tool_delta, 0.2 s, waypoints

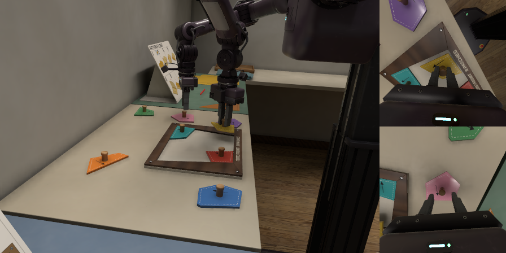R -3 326 1180, 0 100 0, -13 0 99, 44. L 132 315 954, 0 100 0, 66 0 -75, 17. Base. Camera 384, 2 33 94, 100 -5 0

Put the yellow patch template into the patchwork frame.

R500500500 L503500517500500502483 B500500500
